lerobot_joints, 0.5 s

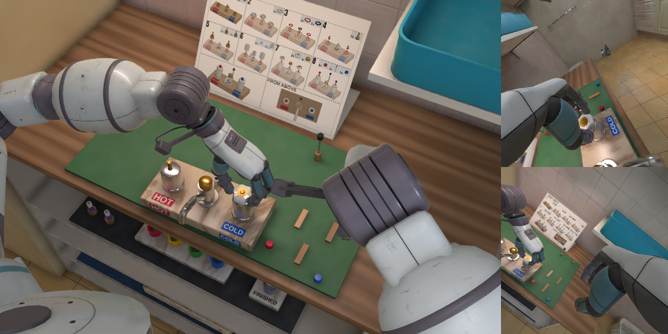R joints 147 45 -73 119 91 -85 49, 618 -53 367, 1 0 -100, 88 47 0, 42, tips 21 27 153, 30 89 155, 5 90 155. L joints 111 69 -64 123 98 -66 -10, 619 212 125, 1 -1 -100, -47 88 -1, 34, tips 21 -29 153, 34 -83 155, 8 -84 154. Torso joints 279. Base. Camera 237 -276 1043, 38 46 -80, 76 -65 -1
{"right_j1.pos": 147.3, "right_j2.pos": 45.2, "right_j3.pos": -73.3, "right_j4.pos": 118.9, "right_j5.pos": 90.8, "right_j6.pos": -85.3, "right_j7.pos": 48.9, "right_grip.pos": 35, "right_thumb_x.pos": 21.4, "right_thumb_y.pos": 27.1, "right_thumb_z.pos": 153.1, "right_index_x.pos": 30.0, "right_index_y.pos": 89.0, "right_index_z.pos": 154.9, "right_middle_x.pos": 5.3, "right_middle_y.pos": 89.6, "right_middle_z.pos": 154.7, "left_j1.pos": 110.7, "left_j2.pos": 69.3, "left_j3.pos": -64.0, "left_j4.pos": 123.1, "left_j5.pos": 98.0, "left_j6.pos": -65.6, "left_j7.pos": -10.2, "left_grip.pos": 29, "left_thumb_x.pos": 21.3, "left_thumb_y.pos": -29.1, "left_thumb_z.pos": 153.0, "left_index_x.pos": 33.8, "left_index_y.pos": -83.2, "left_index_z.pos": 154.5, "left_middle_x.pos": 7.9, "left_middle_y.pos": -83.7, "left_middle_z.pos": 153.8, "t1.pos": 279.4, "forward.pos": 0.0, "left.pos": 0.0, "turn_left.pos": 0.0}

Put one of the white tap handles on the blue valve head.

{"right_j1.pos": 147.3, "right_j2.pos": 45.1, "right_j3.pos": -73.3, "right_j4.pos": 118.7, "right_j5.pos": 90.8, "right_j6.pos": -85.3, "right_j7.pos": 48.7, "right_grip.pos": 35, "right_thumb_x.pos": 22.0, "right_thumb_y.pos": 26.9, "right_thumb_z.pos": 153.2, "right_index_x.pos": 30.0, "right_index_y.pos": 88.9, "right_index_z.pos": 154.9, "right_middle_x.pos": 5.3, "right_middle_y.pos": 89.6, "right_middle_z.pos": 154.6, "left_j1.pos": 109.8, "left_j2.pos": 69.3, "left_j3.pos": -64.5, "left_j4.pos": 123.0, "left_j5.pos": 97.4, "left_j6.pos": -64.9, "left_j7.pos": -10.6, "left_grip.pos": 16, "left_thumb_x.pos": 23.4, "left_thumb_y.pos": -48.1, "left_thumb_z.pos": 149.0, "left_index_x.pos": 32.8, "left_index_y.pos": -73.3, "left_index_z.pos": 152.5, "left_middle_x.pos": 7.9, "left_middle_y.pos": -74.7, "left_middle_z.pos": 151.8, "t1.pos": 279.0, "forward.pos": 0.1, "left.pos": 0.0, "turn_left.pos": 0.0}
